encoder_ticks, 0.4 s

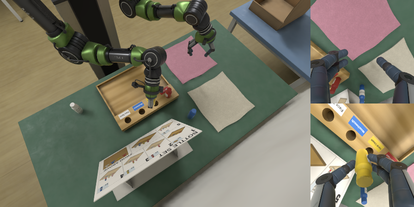R joints -41 13 93 -39 -98 -105, 476 42 139, -2 1 -100, -75 66 2, 22, tips 0 -20 144, 12 19 146, -12 19 147. L joints 22 -12 126 -15 -76 -159, 396 381 167, 0 0 -100, 71 71 0, 60, tips 0 39 146, 12 -38 146, -12 -38 146. Torso joints 722. Base. Camera 746 -126 844, -32 22 -92, 55 84 1
1576,2196,3103,1606,932,850,22,0,-20,144,12,19,146,-12,19,147,2302,1909,3478,1879,1180,241,60,0,39,146,12,-38,146,-12,-38,146,722,0,0,2048

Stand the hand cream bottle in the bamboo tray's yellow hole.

1542,2194,3063,1623,991,845,7,0,1,136,12,2,139,-12,0,140,2301,1909,3478,1880,1180,241,60,0,39,145,12,-39,146,-12,-39,146,722,0,0,2048
